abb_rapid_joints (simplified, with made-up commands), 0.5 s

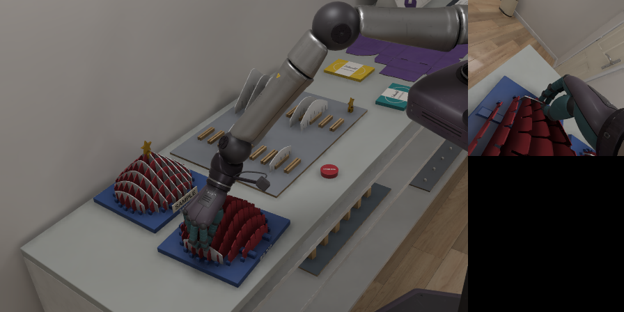R joints -63 82 3 57 -108 -25 64, 261 648 66, 8 11 -99, -40 91 7, 5, tips 15 37 125, 24 57 126, 6 58 125, -10 41 61, -21 40 55. Torso joints 868. Base. Camera -657 1033 997, 73 -38 -57, -51 -86 -7
MoveAbsJ [-63.4,82.4,3.4,56.6,-108.1,-24.8,63.8], v10, fine, tool0;
g_MoveTo 5.1;
Set_thumb [15.0,37.4,124.8];
Set_index [24.1,56.7,125.9];
Set_middle [6.0,58.5,125.1];
Set_ring [-9.6,40.9,60.9];
Set_little [-21.2,40.2,55.2];
Set_torso [867.8];
Set_base [0.0,0.0,0.0];

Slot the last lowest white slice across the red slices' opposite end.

MoveAbsJ [-63.4,82.3,3.3,56.6,-108.2,-24.9,63.9], v10, fine, tool0;
g_MoveTo 17.2;
Set_thumb [14.9,30.9,123.9];
Set_index [23.9,62.7,124.9];
Set_middle [6.0,62.4,125.1];
Set_ring [-9.6,40.2,65.9];
Set_little [-21.5,39.2,59.2];
Set_base [-0.1,0.1,0.0];
